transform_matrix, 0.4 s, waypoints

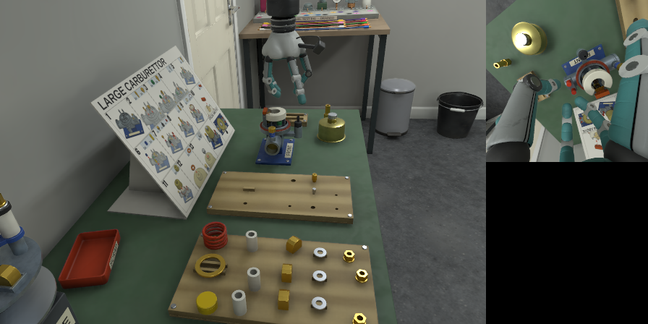R 654 -232 154, 0 0 -100, 91 42 0, 33, tips 0 -30 147, 112 -36 129, 13 18 147, -12 17 147, -110 -36 132. Base. Camera 298 615 492, 44 -74 -51, -88 -47 -7
matrix: -0.420 0.908 -0.004 0.654 0.908 0.419 -0.004 -0.232 -0.002 -0.005 -1.000 0.154; gripper: 0.033; thumb: 0.000 -0.030 0.147; index: 0.112 -0.036 0.129; middle: 0.013 0.018 0.147; ring: -0.012 0.017 0.147; little: -0.110 -0.036 0.132
base: 0.000 0.000 0.000

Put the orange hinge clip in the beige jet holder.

matrix: -0.349 0.937 -0.004 0.671 0.937 0.349 0.000 -0.186 0.001 -0.003 -1.000 0.157; gripper: 0.023; thumb: 0.000 -0.022 0.147; middle: 0.011 0.015 0.147; ring: -0.011 0.015 0.147; little: -0.113 -0.037 0.129
